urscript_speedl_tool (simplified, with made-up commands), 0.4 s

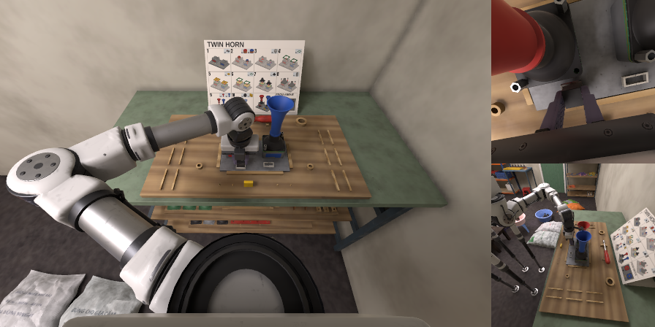R -17 508 404, 0 99 14, 100 0 -2, 27. Base. Head 0 52. Camera 1423, 0 79 61, 100 0 0

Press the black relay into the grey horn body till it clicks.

speedl(in_tool([0.000, 0.000, -0.003, 0.00, 0.00, 0.00]), a=5)
rq_move(158)
set_base([0.000, 0.000, 0.000])
set_head([0.00, 0.00])
